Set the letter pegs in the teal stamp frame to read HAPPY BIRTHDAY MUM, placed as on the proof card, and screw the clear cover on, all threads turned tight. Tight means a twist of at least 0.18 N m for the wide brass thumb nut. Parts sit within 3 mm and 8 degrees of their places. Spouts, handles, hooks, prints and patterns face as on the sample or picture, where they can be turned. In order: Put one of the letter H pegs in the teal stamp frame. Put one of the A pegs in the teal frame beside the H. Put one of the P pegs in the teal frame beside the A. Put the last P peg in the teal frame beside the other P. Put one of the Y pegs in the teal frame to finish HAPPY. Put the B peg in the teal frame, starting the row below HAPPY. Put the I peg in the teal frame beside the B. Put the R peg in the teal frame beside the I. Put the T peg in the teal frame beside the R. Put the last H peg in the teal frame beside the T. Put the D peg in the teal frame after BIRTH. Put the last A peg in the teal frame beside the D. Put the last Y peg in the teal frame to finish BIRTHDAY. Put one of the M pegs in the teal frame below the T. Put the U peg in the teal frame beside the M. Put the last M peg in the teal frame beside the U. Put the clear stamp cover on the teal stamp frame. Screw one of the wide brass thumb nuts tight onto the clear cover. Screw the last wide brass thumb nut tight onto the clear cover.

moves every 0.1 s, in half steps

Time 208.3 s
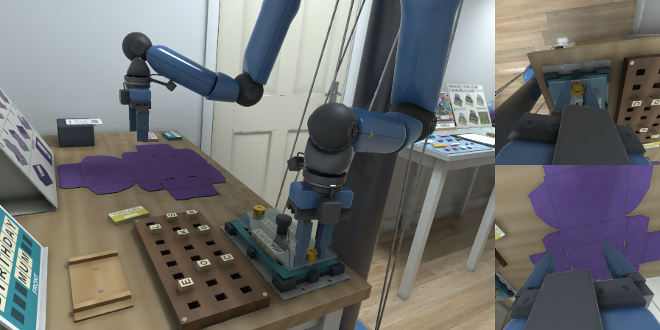C518 R428565485500600500455500589094e501529508 L533584381500600500400500491025e591529435

L500500500500604500500
L500500498500602500500
L500500498500604500500
L500500498500604500500
L500500500500604500500
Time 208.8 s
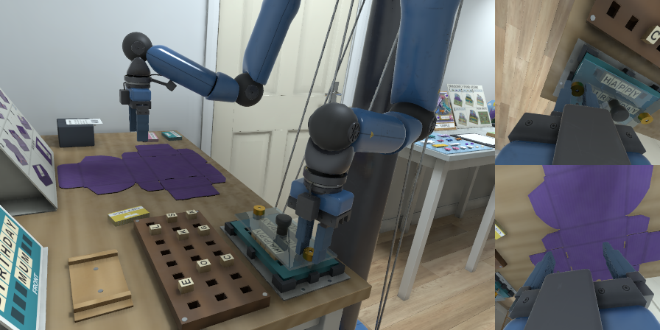C518 R428565485500600500455500589094e501529508 L533584381500600500430500572025e590529435

L500500500500604500500
L498500500500604500500
L498500500500604500500
L500500500500604500500
L500500500500602500500
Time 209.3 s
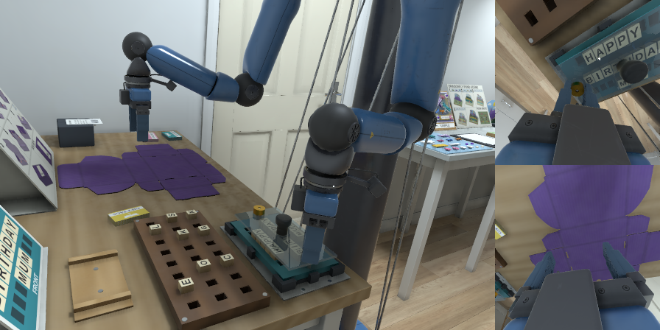C518 R428565485500600500455500589094e501529508 L533584380500600500531500595025e590529435

L500500500500602500500
L500500500500604500500
L500500500500604500500
L500500502500604500500
L500500502500604500500
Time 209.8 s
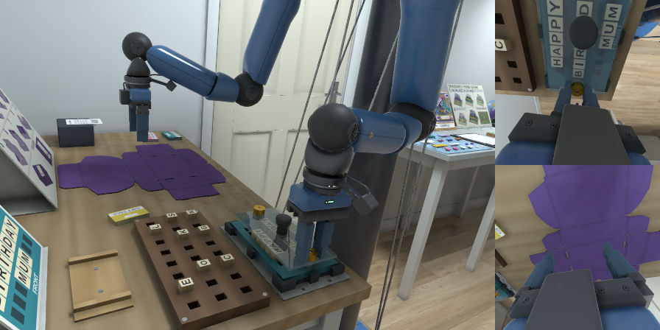C518 R428565485500600500455500589094e501529508 L533584380500600500593500537025e590529435

L500500502500604500500
L500500502500604500500
L500498500500596500510
L500498500500560500508
L500500500500522500500
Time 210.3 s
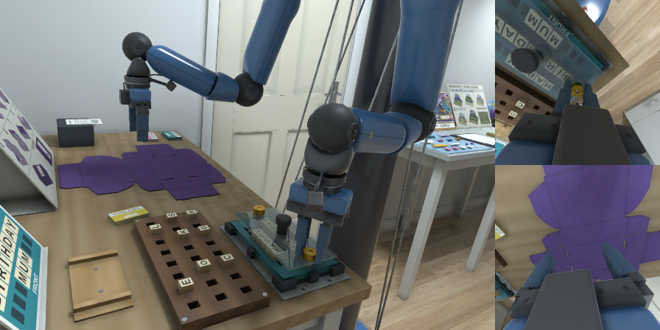C518 R428565485500600500455500589094e501529508 L533584381500600500586500449026e590529435

hold
L500500500
hold
hold
hold
L500482500
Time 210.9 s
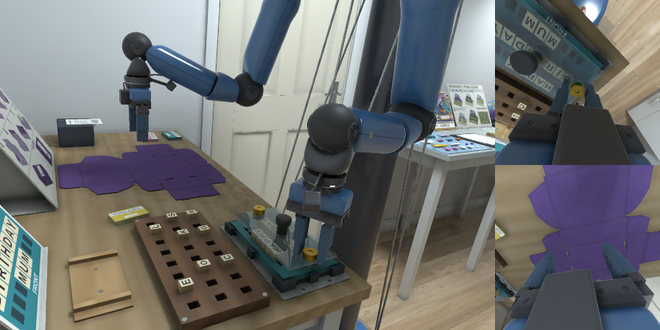C518 R428565485500600500455500589094e501529508 L533584381500600500584500445033e590529435

L502462500500500500527
L503448493
L507444486500498500500
L515456470500486500500
L524472455500474500500
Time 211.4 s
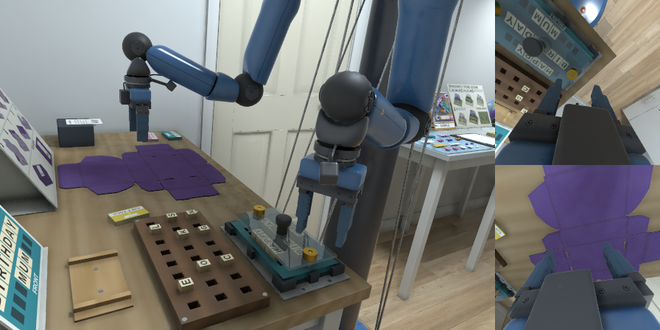C518 R428565485500600500455500589094e501529508 L535571376500600500587500451060e587530434

L530482444500470500500
L531486439500470500500
L525488451500474498500
L518490465500482498500
L510496483500492500500
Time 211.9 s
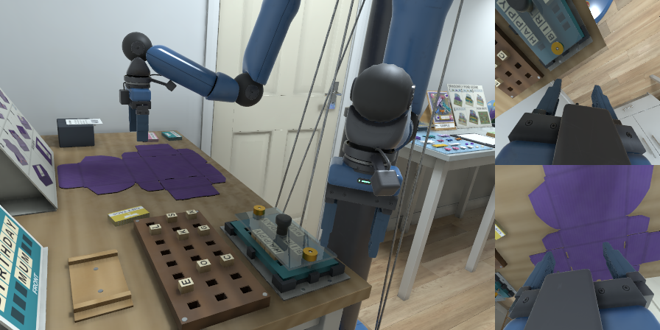C518 R428565485500600500455500589094e501529508 L541568364500600500596500472060e579532430

L505500495
hold
hold
hold
hold
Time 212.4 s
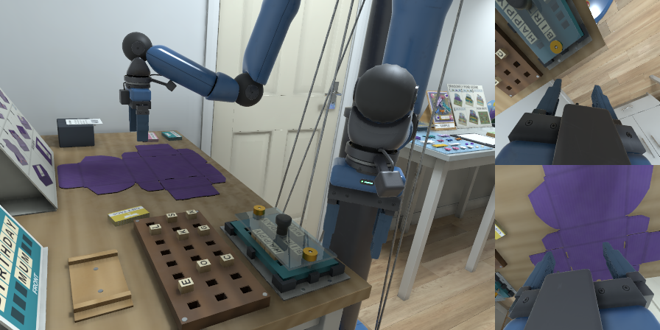C518 R428565485500600500455500589094e501529508 L542568363500600500596500472060e579532430

hold
hold
hold
hold
hold
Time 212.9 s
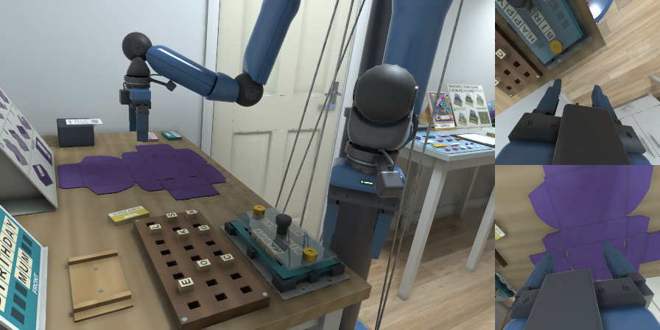C518 R428565485500600500455500589094e501529508 L542568363500600500596500472060e579532430

done
